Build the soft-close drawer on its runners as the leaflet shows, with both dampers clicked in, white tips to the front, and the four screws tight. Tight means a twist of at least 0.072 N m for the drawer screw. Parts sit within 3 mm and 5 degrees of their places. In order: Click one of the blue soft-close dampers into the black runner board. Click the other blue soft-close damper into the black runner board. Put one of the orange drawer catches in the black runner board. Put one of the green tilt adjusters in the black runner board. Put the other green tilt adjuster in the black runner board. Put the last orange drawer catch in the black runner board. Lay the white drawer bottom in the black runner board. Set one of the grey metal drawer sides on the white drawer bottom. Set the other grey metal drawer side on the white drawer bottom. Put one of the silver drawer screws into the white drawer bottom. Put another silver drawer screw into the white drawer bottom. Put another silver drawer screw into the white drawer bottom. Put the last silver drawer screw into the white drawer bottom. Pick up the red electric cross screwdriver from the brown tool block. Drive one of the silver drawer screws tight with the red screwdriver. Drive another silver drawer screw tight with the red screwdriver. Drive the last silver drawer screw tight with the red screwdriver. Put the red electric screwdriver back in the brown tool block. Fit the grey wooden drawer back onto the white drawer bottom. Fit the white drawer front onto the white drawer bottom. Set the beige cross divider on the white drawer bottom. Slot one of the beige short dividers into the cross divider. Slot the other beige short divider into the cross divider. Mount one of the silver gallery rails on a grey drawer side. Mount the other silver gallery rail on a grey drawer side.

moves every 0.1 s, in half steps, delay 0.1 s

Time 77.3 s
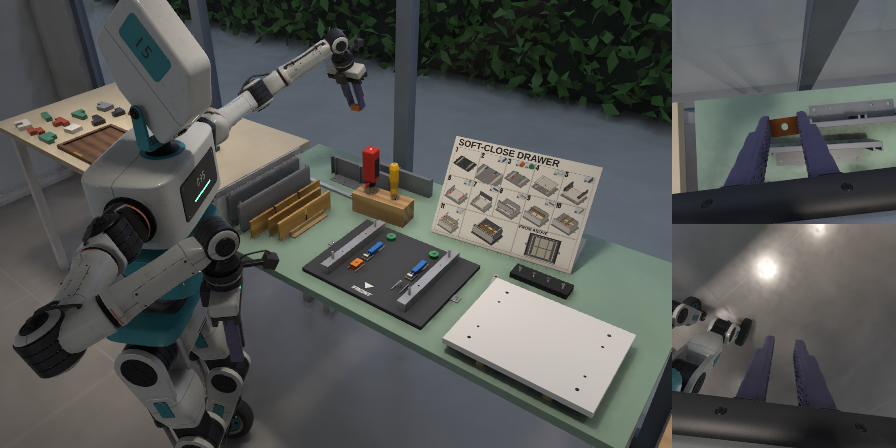C534 R441708448500600500509500400025e379662412 L506697722523593530579500439033e427668680

L518500390497530501500
L517504389497530501500
L518504387497530501500
L520504387497532501500e508500498
L519504388497532501500e515500495
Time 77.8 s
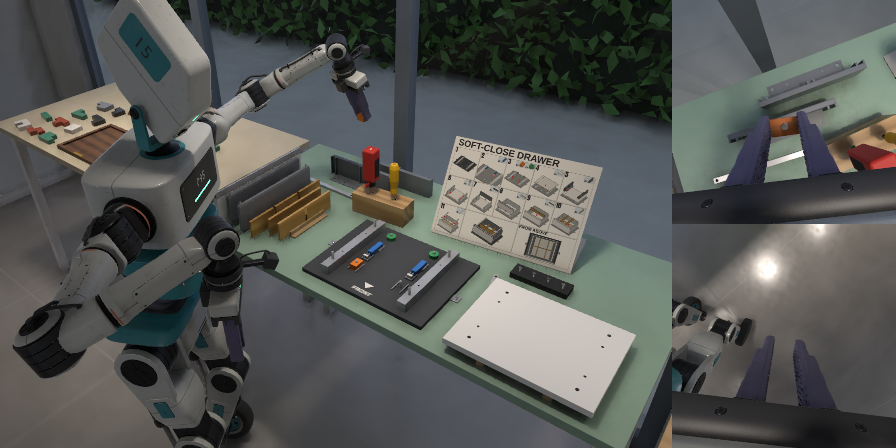C534 R441708448500600500509500400025e379662412 L511695693530592523560500420033e424669681

L518504387497530501500e521502492
L517504389499530502500e528504488
L517502389499530502500e534504485
L517500389497530501500e539504481
L517500389498530499500e541504478
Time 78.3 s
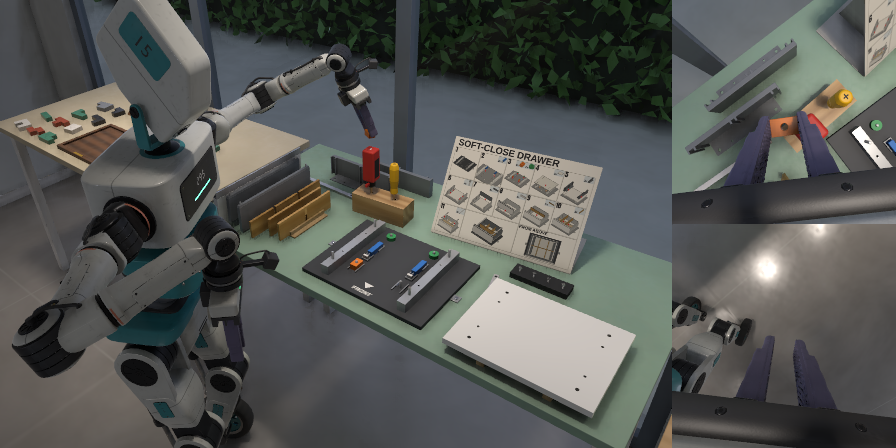C534 R441708448500600500509500400025e379662412 L516696662535593513535501406033e431669678

L516500391500530500500
L516502391500530500500
L516500391497530501500
L516500391497530501500
L517500392500530500500
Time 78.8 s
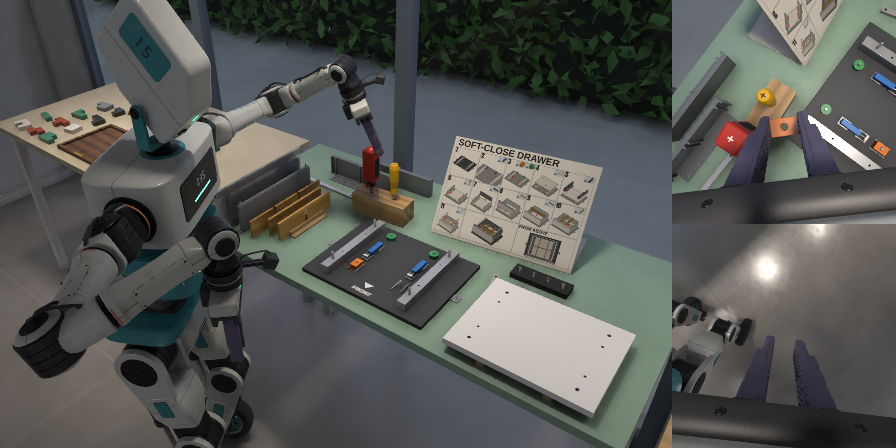C534 R441708448500600500509500400025e379662412 L520696632537593503507500400033e444671670

L516500391500528500500
L516500391498528499500
L516500391498530499500e544494449
L516500391498530499500
L516500391498530499500
